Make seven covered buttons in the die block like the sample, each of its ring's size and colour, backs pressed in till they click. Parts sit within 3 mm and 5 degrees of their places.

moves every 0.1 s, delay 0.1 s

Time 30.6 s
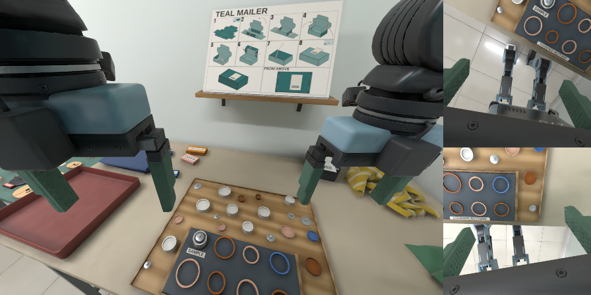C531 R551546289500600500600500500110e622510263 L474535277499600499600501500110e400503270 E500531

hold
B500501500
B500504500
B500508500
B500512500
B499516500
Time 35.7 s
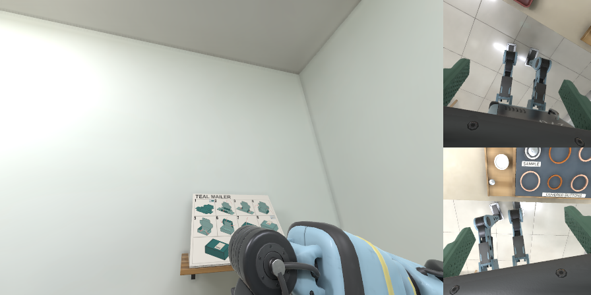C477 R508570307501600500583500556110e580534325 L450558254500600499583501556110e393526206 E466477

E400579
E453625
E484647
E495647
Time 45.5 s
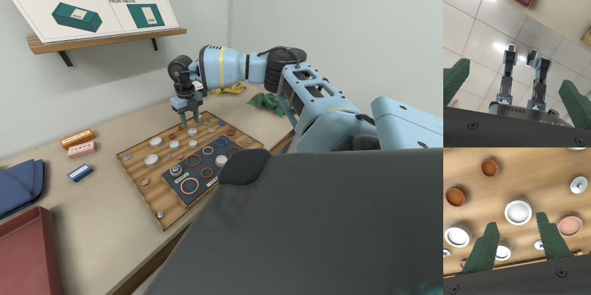C545 R472593378500600500573500568046e547532358 L444529229500600499551501586110e413497162 E440545

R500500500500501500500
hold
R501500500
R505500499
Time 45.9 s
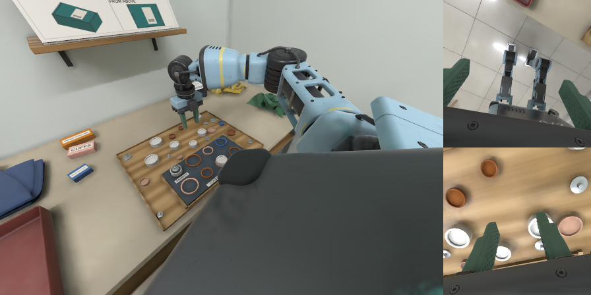C545 R472593378500600500574500568046e547532358 L444529229500600499551501586110e413497162 E440545

R511499499
R518498499
R523499499
R520501499
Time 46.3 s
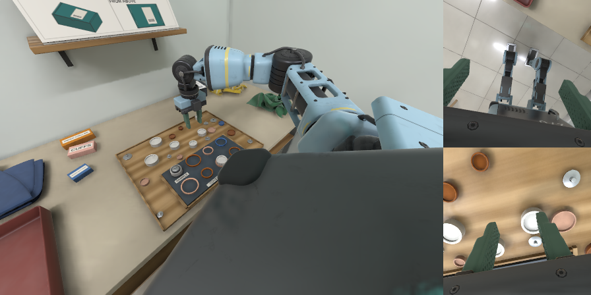C545 R477593377500600500573500568046e552532359 L444529229500600499551501586110e413497162 E440545

R512503499
R505502499
R501501500
hold
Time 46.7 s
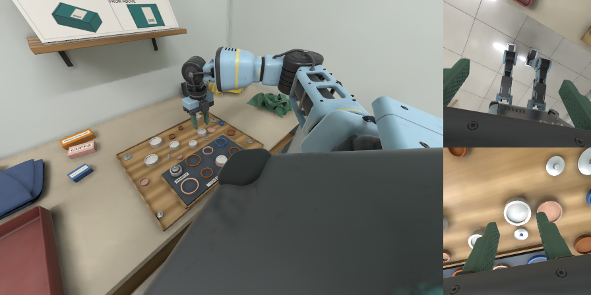C545 R483593377500600500573500568046e558533358 L444529229500600499551501586110e413497162 E440545

hold
R500505500
R500511500
R500516500e500501501
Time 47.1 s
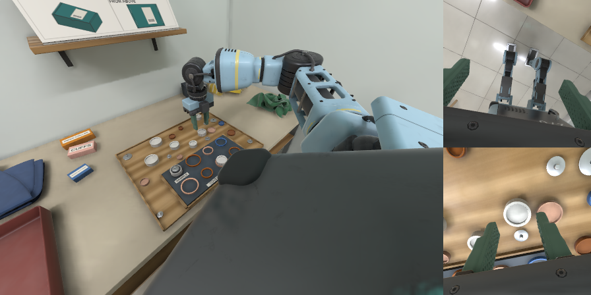C545 R483595377500600500574500568046e558534358 L444529229500600499551501586110e413497162 E440545

R500519500e499500501
R500515500e499502500
R500509500
hold
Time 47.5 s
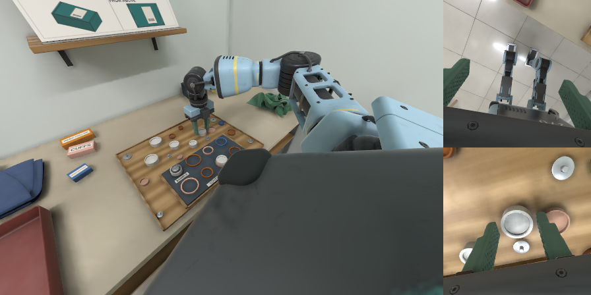C545 R483601377501600500573500568046e557534358 L444529229500600499551501586110e413497162 E440545

R500501500
R500500500500500500488
hold
hold
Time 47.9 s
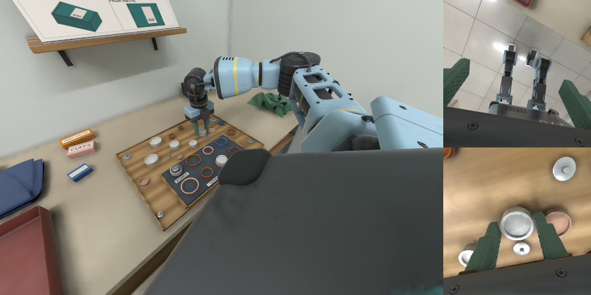C545 R483602377500600500573500568038e557534358 L444529229500600499551501586110e413497162 E440545

hold
R500499500
R500493500500500500496
R501485499
R507474495
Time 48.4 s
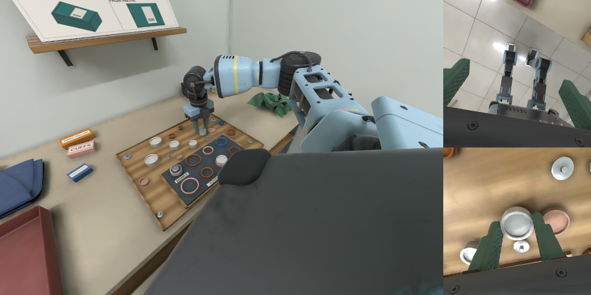C545 R483600377500600500573500568038e557534358 L444529229500600499551501586110e413497162 E440545

R515467489
R527476478
R536491470
R538501469
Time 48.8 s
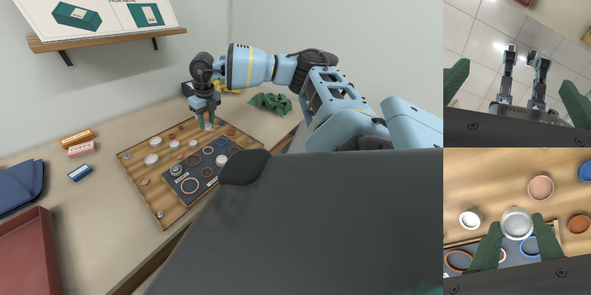C545 R492589370500600500574500568037e566533357 L444529229500600499551501586110e413497162 E440545

R534507473
R522512482
R509513492
R502509498
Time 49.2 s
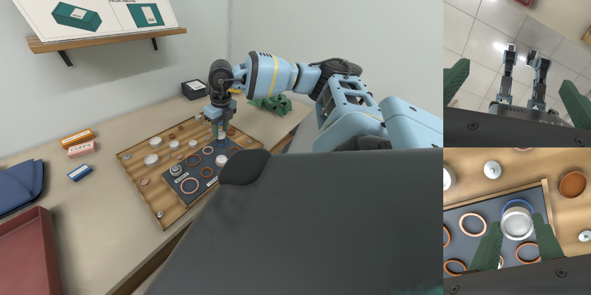C545 R504592360500600500574500568037e580537353 L444529229500600499551501586110e413497162 E440545

hold
hold
hold
R500505500
R500510500
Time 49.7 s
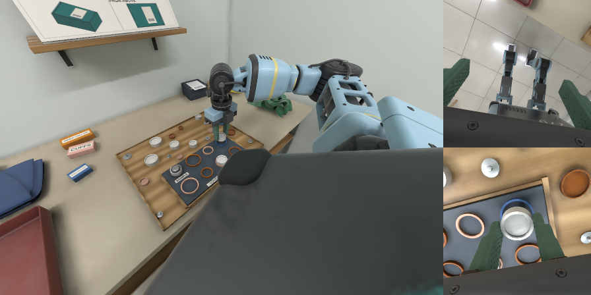C545 R504593360500600500574500568037e581538353 L444529229500600499551501586110e413497162 E440545

R500511500
R500509500
R500506499
R500504500
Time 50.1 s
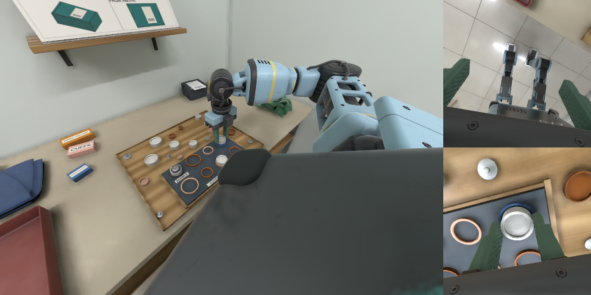C545 R504598360500600500573500568037e581538353 L444529229500600499551501586110e413497162 E440545

hold
R500500500500500500510
R500500500500500500509
hold
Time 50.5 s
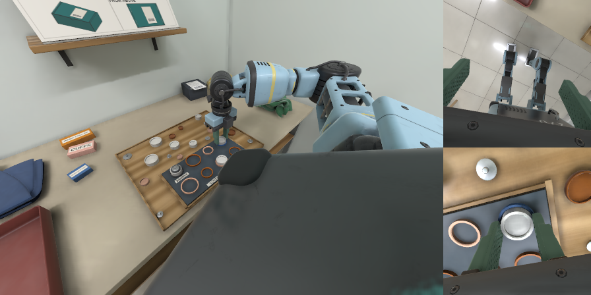C545 R504599360500600500573500568039e581538353 L444529229500600499551501586110e413497162 E440545

hold
R500499500
R500493500
R499486502
R493479511500502500500
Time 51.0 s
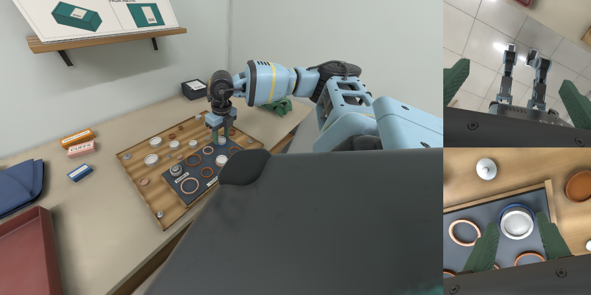C545 R504597360500600500573500568047e581538353 L444529229500600499551501586110e413497162 E440545

R486476523500505500500
R478484535500508500500e474489508
R474495543500510500496e468487509 Le501498499
R472500546500511500500
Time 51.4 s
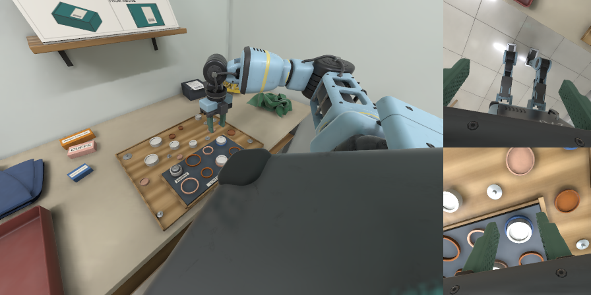C545 R498589369500600500578500562047e574536355 L444529229500600499551501586110e413497162 E440545

R472500546500511500500
R471500547501511500500
R472501546501512500500
R474503543501512501500
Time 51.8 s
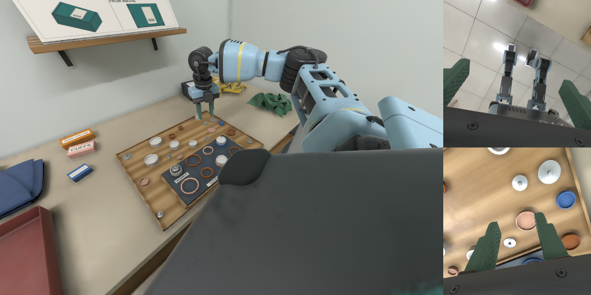C545 R486589390501600499588500548043e556532358 L444529229500600499551501586110e413496162 E440545

R477506538501511501500
R485510526501509500500
R492512514501506500500
R497508506500503500500
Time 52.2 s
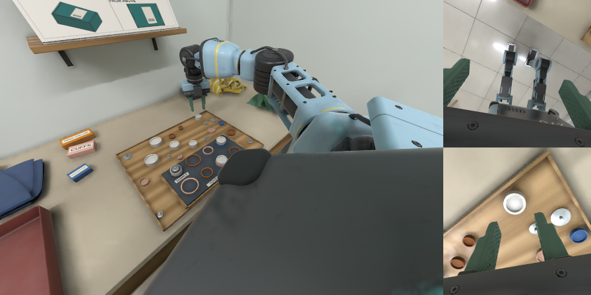C545 R477591405500600500594500533043e537532358 L444529229500600499551501586110e414496162 E440545

R499503502
hold
hold
R500505500
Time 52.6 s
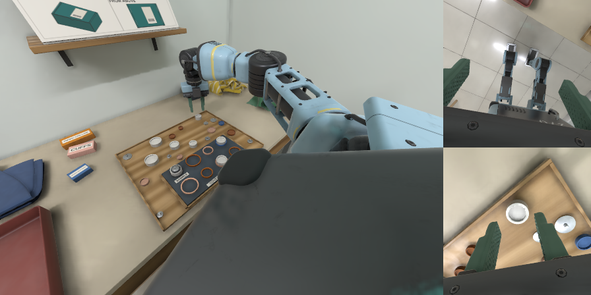C545 R476593407500600499595500531043e535534357 L444529229500600499551501586110e413496162 E440545

R500511500
R500516500
R500518500
R500515500
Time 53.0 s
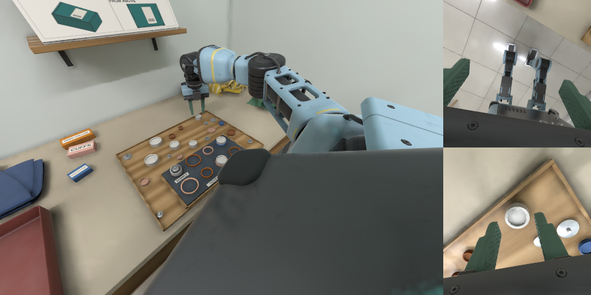C545 R476597407500600500595500531043e535535357 L444529229500600499551501586110e413497162 E440545

R500509500
R500504500
hold
hold
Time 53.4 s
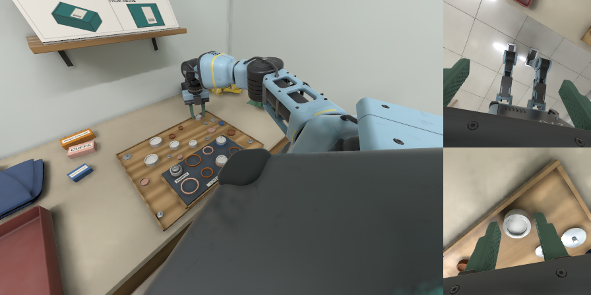C545 R476602407500600500595500531043e534537357 L444529229500600499551501586110e413497162 E440545

R500500500500500500486
hold
hold
hold
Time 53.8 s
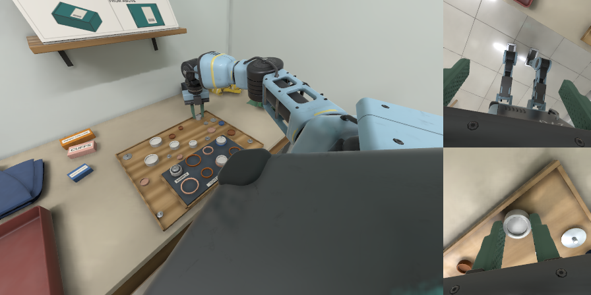C545 R476602407500600500595500531031e534537357 L444529229500600499551501586110e413497162 E440545

R500499500
R500493500500500500496e501492499
R500485499e503489499
R502474492
R505468484
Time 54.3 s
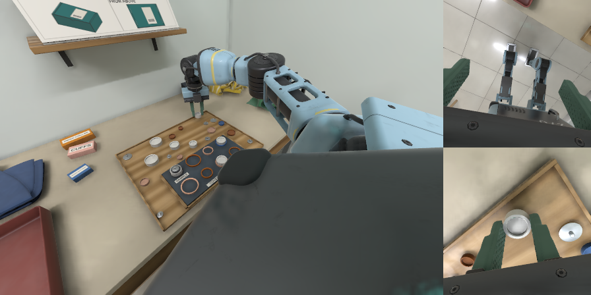C545 R476598406500600500595500531031e535535357 L444529229500600499551501586110e413497162 E440545

R508475472
R511488461
R513497455
R513500451
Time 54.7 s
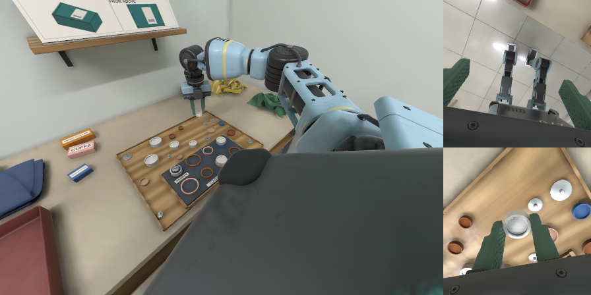C545 R479589392500600500595500531031e547531358 L444529229500600499551501586110e413497162 E440545

R514500449
R514500448
R514501448
R514501448500500499500
